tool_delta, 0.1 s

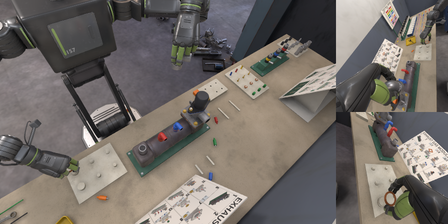R -347 744 194, 0 100 0, 99 0 -16, 38, tips 15 20 124, 24 72 125, 6 73 125, -10 40 62, -21 40 56. L 58 418 474, 0 100 0, 16 0 99, 24, tips 16 -26 124, 23 -65 125, 7 -66 125, -10 -43 55, -22 -42 50. Base. Camera 821, 5 85 53, 100 -6 0

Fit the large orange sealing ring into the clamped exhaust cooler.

R500500468500500500485t500503500i499499499m500497499r500500500l501500501 L500500499500500500485t503474491i498512496m499513494r500500500l501501501 B500500500
